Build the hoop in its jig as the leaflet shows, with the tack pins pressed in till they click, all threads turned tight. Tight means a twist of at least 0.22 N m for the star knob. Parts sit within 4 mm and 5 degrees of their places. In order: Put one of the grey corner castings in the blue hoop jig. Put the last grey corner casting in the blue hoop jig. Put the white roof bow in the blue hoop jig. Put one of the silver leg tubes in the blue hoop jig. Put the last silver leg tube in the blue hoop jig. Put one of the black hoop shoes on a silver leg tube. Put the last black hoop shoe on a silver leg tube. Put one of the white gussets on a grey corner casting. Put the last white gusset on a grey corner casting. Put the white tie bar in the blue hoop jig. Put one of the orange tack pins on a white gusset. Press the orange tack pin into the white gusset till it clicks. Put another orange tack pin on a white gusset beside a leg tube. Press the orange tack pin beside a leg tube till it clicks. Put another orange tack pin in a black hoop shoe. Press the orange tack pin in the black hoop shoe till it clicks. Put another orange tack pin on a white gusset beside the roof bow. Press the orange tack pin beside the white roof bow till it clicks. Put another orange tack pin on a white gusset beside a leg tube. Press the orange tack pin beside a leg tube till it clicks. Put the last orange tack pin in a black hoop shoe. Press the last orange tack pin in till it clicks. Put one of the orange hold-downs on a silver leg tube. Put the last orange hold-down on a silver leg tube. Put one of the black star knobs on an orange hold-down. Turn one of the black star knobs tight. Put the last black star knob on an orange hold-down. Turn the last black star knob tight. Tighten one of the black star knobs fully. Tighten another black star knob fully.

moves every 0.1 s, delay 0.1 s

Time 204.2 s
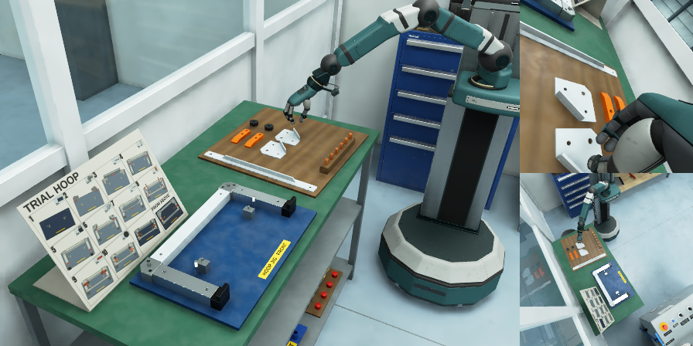C534 R532708658497599510404500474014t516534624i521562625m505562625e637612673

R502526507t501513495i500492497m500496498
R500526503t500502500i500499500m500499500
R500522501t500505499i500497499m500498499
R500517501t501506498i500495498m500497499
R500511501t499493502i500503501m500501501
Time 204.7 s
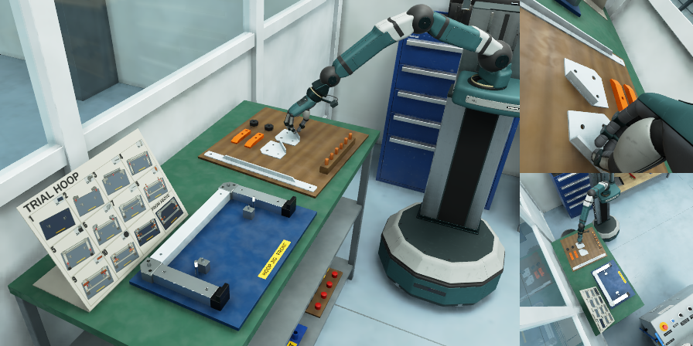C534 R532720660497599511403500474002t516541622i521556624m505559624e634617674

R500507501t499490503
Rt499488504i500507503
R500503500t500494502i500503502
Rt500499500i500501500
hold
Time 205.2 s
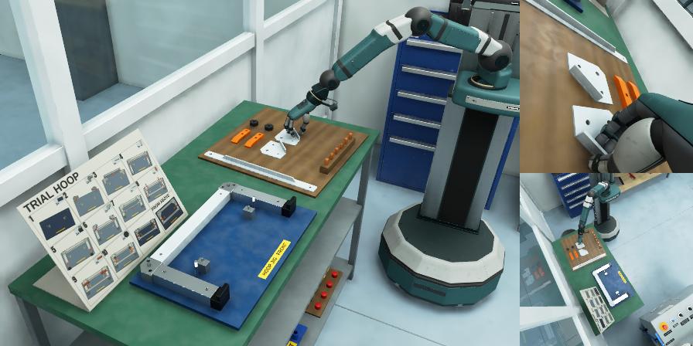C534 R532723660497599511403500474014t515532625i521561626m504560625e633619674

Rt500508499i500493499m500495500
R499500500t500506500i500495500
hold
Rt500504500i500495500m500495500
Rt500505500i500495500m500495500
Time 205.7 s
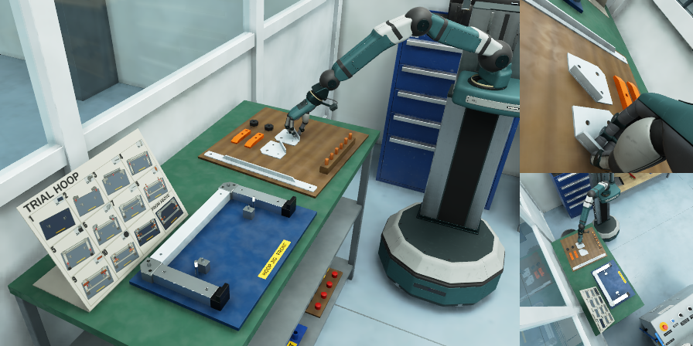C534 R532723660497599511403500474003t515538625i521556625m505556625e632620674

Rt500501500i500497500m499500500
Rt501513495i499493496m500497497
Rt503524489i499486493m500493496
Rt504532483i499480489m501490494
Rt504530485
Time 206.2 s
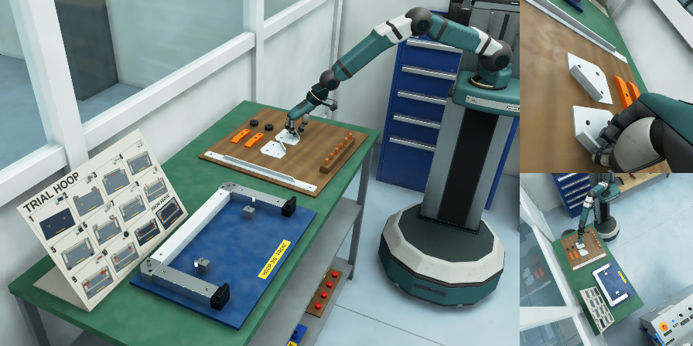C534 R532723660497599511403500474000t515540624i521554625m504554625e633620674

Rm501489495
hold
Rm500490495
hold
hold
